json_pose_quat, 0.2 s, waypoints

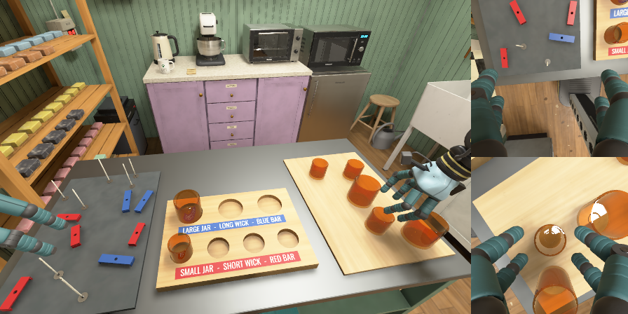R 476 -417 121, 15 34 -93, 91 -41 0, 56, tips 19 -36 131, 19 36 131, -19 36 131, -19 -35 131. L 322 319 266, 21 0 -98, 0 -100 0, 112, tips 19 66 131, 19 -66 131, -19 -66 131, -19 66 131. Base. Camera 138 -4 548, 78 -3 -62, -4 -100 0
{"right": {"position": [0.476, -0.417, 0.121], "rotation": [0.104, -0.824, -0.533, -0.159], "gripper": 0.056, "thumb": [0.019, -0.036, 0.131], "index": [0.019, 0.036, 0.131], "middle": [-0.019, 0.036, 0.131], "ring": [-0.019, -0.035, 0.131]}, "left": {"position": [0.322, 0.319, 0.266], "rotation": [0.001, 0.994, -0.002, 0.105], "gripper": 0.112, "thumb": [0.019, 0.066, 0.131], "index": [0.019, -0.066, 0.131], "middle": [-0.019, -0.066, 0.131], "ring": [-0.019, 0.066, 0.131]}, "base": [0.000, 0.000, 0.000]}

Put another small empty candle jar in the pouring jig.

{"right": {"position": [0.476, -0.416, 0.110], "thumb": [0.019, -0.037, 0.131], "ring": [-0.019, -0.036, 0.131]}}
